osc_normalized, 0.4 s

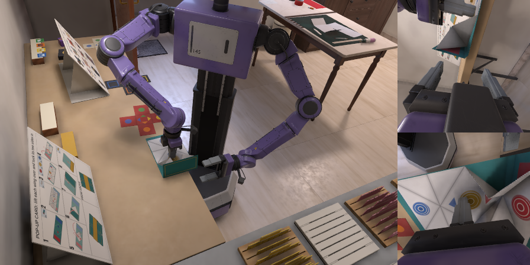R 414 -55 814, 0 0 -100, 76 65 1, 0. L 445 100 804, 65 -76 0, -1 -2 -100, 94. Base. Camera 1204 221 1726, -72 -16 -68, -29 95 8

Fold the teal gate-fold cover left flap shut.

[0.000, 0.000, 0.000, 0.000, 0.000, 0.000, 1.00, -0.111, -0.239, -0.002, 0.002, -0.005, -0.001, -1.00, 0.000, 0.000, 0.000]
